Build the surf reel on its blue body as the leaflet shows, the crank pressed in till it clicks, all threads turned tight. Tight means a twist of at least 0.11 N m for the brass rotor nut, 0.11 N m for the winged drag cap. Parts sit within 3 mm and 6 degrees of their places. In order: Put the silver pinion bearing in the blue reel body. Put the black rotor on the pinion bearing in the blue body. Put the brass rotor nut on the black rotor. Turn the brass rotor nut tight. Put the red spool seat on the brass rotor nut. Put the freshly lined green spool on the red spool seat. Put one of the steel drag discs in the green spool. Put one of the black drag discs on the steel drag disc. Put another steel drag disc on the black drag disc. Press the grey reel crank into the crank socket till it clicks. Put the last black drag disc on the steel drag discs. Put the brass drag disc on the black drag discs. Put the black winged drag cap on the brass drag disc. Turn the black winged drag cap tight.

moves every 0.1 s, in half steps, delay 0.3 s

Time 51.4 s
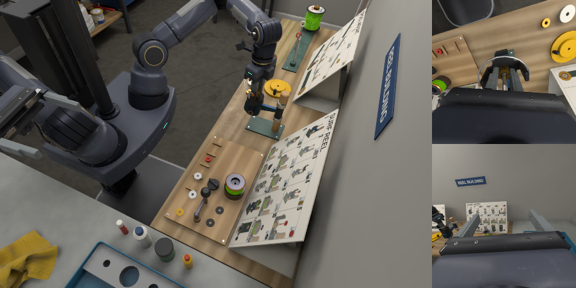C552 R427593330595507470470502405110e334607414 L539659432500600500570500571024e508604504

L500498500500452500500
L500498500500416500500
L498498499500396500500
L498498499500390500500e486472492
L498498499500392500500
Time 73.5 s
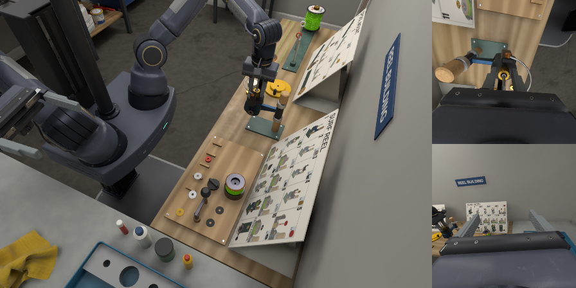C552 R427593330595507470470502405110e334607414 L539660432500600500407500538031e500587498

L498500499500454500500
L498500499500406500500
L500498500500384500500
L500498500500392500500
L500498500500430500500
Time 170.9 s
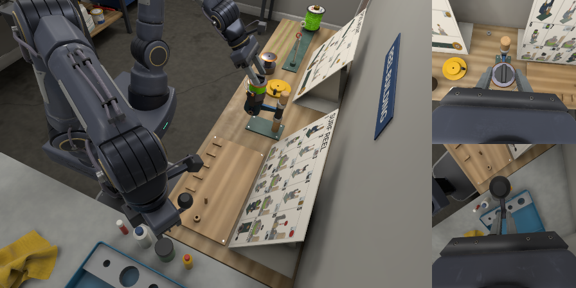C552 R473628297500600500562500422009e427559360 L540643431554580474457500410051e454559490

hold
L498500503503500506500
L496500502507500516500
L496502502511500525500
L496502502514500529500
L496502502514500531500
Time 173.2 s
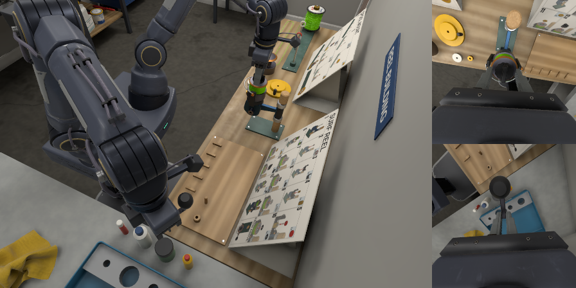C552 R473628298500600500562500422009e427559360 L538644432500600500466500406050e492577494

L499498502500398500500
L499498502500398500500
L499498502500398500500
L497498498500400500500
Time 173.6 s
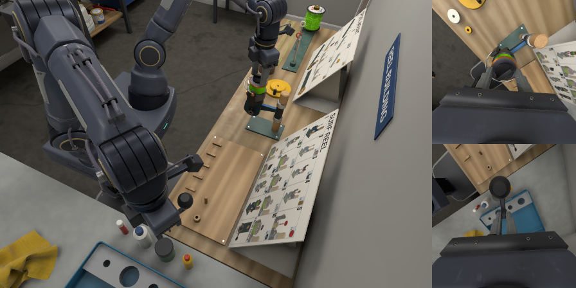C552 R473628297500600500562500422009e427559360 L538644432500600500546500411050e488573491

L497498501500400500500
L497500501500396500500
L499500502500402500486
L497498501500440500500
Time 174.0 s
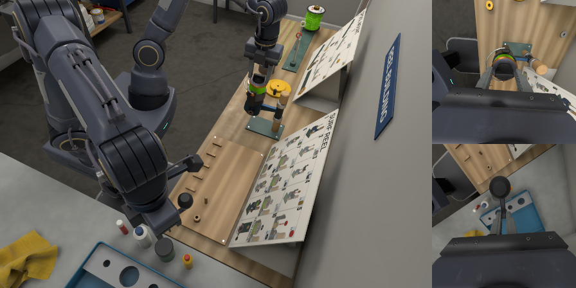C552 R473628297500600500562500422009e427559360 L539644432500600500590500457050e486571488

L497498501500488500500
L497498501500546500500e511508509
L497500501500590500500
L497500501500614500500
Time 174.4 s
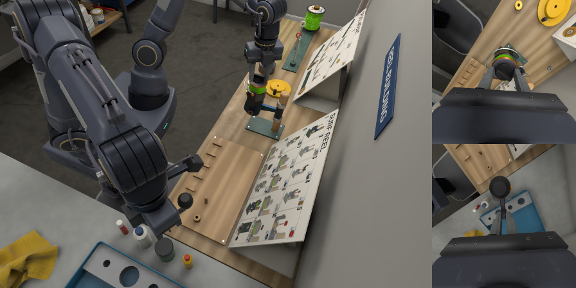C552 R473628297500600500562500422009e427559360 L539644432500600500598500519041e484569486

L497500501500616500493
L497500501500618500504
L496500500500616500500
L496500500500618500500e517520519
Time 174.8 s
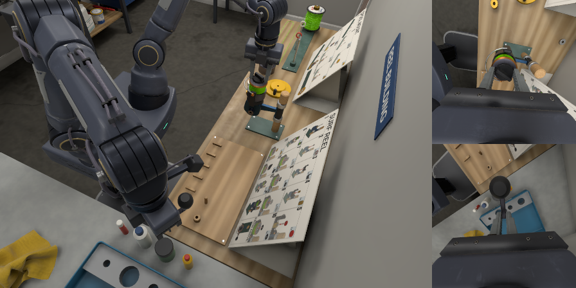C552 R473628297500600500562500422009e427559360 L539644432500600500590500457041e486570488

L495500501500618500500
L495500501500618500500
L495500501500616500500
L495500501500618500500
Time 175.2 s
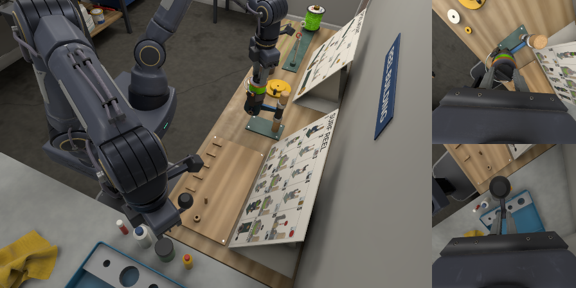C552 R473628297500600500562500422009e427559360 L539644432500600500528500404041e489573491

L496500502500618500500e523530520
L496500502500618500500
L495500504502614501500
L495500504502616501500
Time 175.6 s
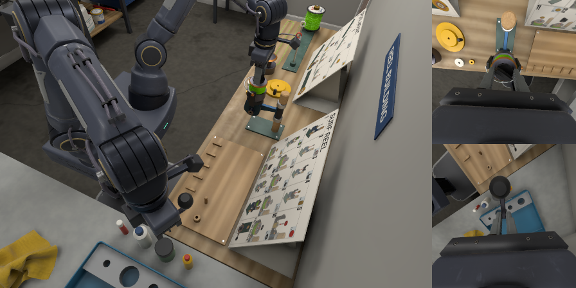C552 R473628297500600500562500422009e427559360 L539644431501600500447500415041e492577494

L495500504502614501500
L495500504502616501500
L497500505502618501500e529540514
L498500503500616500500
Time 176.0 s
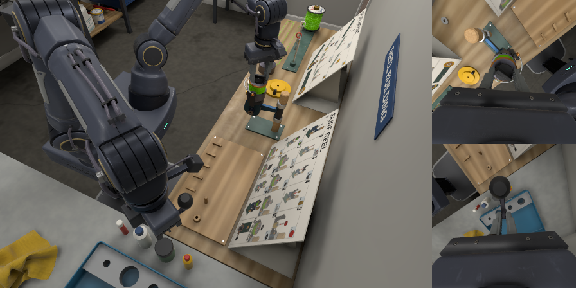C552 R473628297500600500562500422009e427559360 L539644431500600500404500472041e496583498

L498500503500614500500
L498500503500616500500
L498500503500618500500
L498500503501616498500
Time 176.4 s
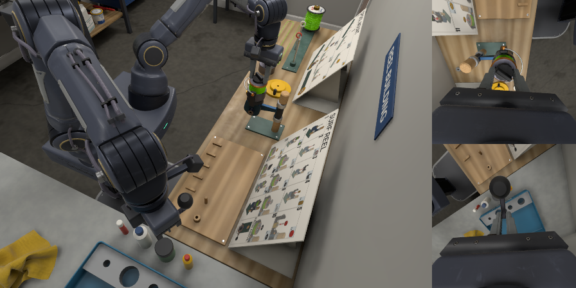C552 R473628297500600500562500422009e427559360 L538644431500600500415500553041e501590501

L498500503501618498500e513522501
L498500503500616500500
L499500502500608500500
L499500502500570500500
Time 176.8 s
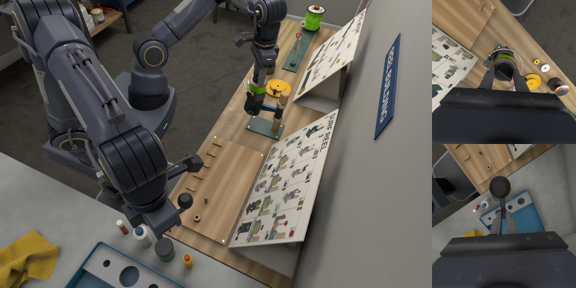C552 R473628297500600500562500422009e427559360 L538644432500600500492500600041e505597502

hold
hold
L499500502500500500500
hold
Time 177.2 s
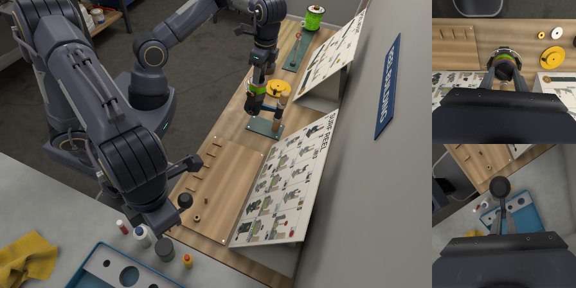C552 R473628297500600500562500422009e427559360 L538644432500600500552500585041e508601502

hold
L499500502500498500510
L497500501500488500500
L497500501500452500500
L497500501500414500500
L498498499500392500500
L497498501500388500500
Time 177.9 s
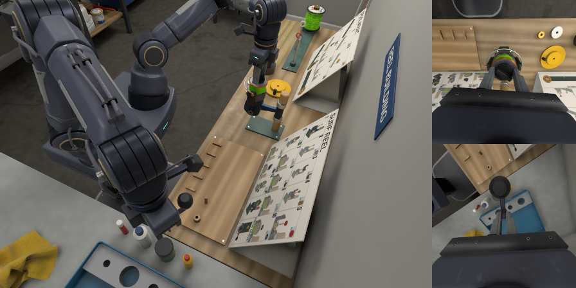C552 R473628297500600500562500422009e427559360 L538644432500600500550500587041e507601502

L497498501500388500500
L497498501500390500500
L498498499500388500500
L498498499500386500500e481472489
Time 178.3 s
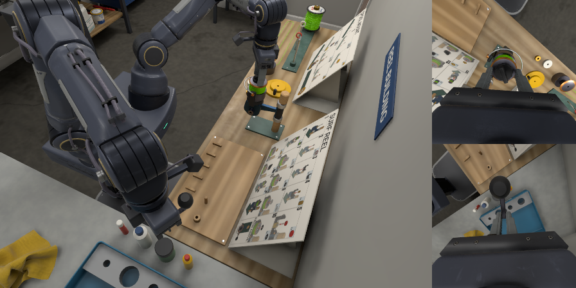C552 R473628298500600500562500422009e427559360 L538644432500600500482500598051e503594501

L497498501500388500500
L497498501500388500500
L497496501501390498500
L499498502501390498500
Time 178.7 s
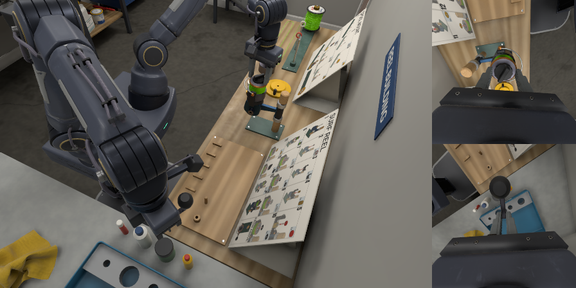C552 R473628297500600500562500422009e427559360 L538644432500600500417500556051e499587499

L498498499498390499500
L498500499498388499500e486480488
L497498501500390500500
L499498502500390500500
